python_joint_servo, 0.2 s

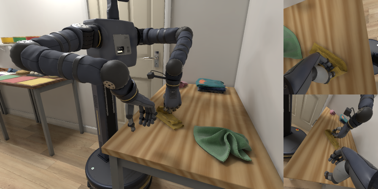R joints 68 60 -77 84 116 -74 -79, 506 -298 898, -1 0 -100, -8 100 0, 34, tips 15 22 124, 21 71 125, 4 72 125, -13 72 122, -28 74 109. L joints 91 0 -117 76 103 -72 28, 440 -21 852, -53 49 -70, -51 48 72, 1, tips 16 -40 124, 22 -56 126, 5 -55 125, -13 -49 122, -28 -51 109. Torso joints 698. Base. Camera 839 -647 1172, -63 71 -32, 75 66 -2
right.servo_j([1.188, 1.051, -1.340, 1.462, 2.031, -1.285, -1.382])
right.gripper.move(0.034)
right.move_thumb(0.015, 0.022, 0.124)
right.move_index(0.021, 0.071, 0.125)
right.move_middle(0.004, 0.072, 0.125)
right.move_ring(-0.013, 0.072, 0.122)
right.move_little(-0.028, 0.074, 0.109)
left.servo_j([1.590, 0.001, -2.042, 1.320, 1.801, -1.255, 0.497])
left.gripper.move(0.001)
left.move_thumb(0.016, -0.040, 0.124)
left.move_index(0.022, -0.056, 0.126)
left.move_middle(0.005, -0.055, 0.125)
left.move_ring(-0.013, -0.049, 0.122)
left.move_little(-0.028, -0.051, 0.109)
torso.move(0.698)
base.move(0.000, 0.000, 0.000)

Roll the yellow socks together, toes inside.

right.gripper.move(0.035)
left.servo_j([1.579, -0.009, -2.042, 1.291, 1.796, -1.246, 0.517])
left.gripper.move(0.000)
left.move_thumb(0.019, -0.071, 0.108)
left.move_index(0.020, -0.038, 0.118)
left.move_middle(0.005, -0.046, 0.120)
left.move_little(-0.028, -0.052, 0.109)
